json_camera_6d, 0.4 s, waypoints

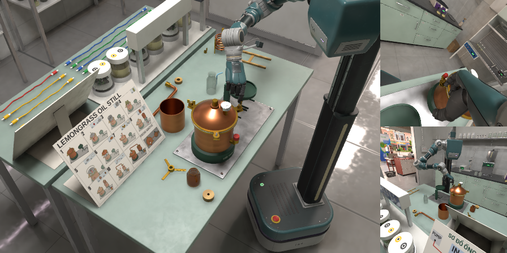R 192 -132 1535, 1 68 73, 11 73 -68, 42, tips 15 7 125, 13 85 125, 6 43 74, -10 40 66, -21 39 60. Base. Camera 1250, -1 -69 -73
{"arm": {"position": [0.192, -0.132, 1.535], "rotation": [0.994, -0.087, 0.067, 0.110, 0.726, -0.679], "gripper": 0.042, "thumb": [0.015, 0.007, 0.125], "index": [0.013, 0.085, 0.125], "middle": [0.006, 0.043, 0.074], "ring": [-0.010, 0.040, 0.066], "little": [-0.021, 0.039, 0.060]}, "base": [0.000, 0.000, 0.000]}

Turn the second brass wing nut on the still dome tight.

{"arm": {"position": [0.206, -0.118, 1.521], "rotation": [0.993, -0.095, 0.070, 0.117, 0.726, -0.677], "gripper": 0.040, "thumb": [0.015, 0.008, 0.125], "index": [0.016, 0.082, 0.125], "middle": [0.007, 0.043, 0.074], "ring": [-0.010, 0.040, 0.065], "little": [-0.021, 0.039, 0.060]}, "base": [0.000, 0.000, 0.000]}
